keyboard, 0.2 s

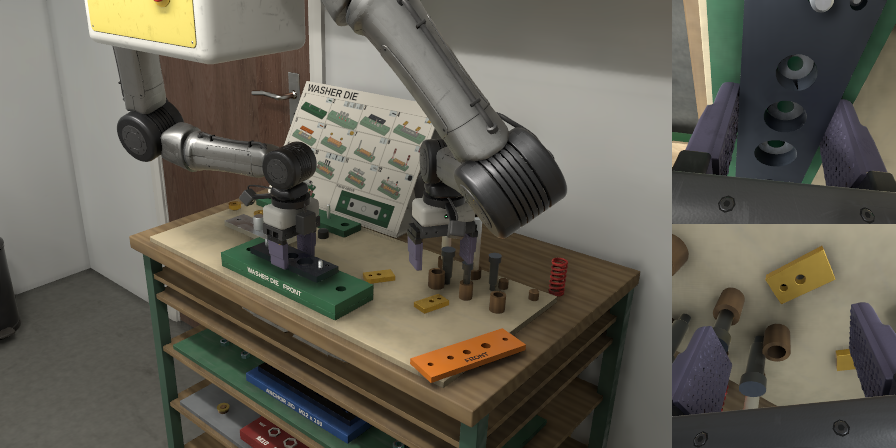R 175 530 1090, 1 100 0, -97 1 -24, 82. L -86 564 1176, 0 100 0, 69 0 72, 56. Base. Camera 635, 0 39 92, 100 1 0

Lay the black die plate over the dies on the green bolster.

L> f3 x10
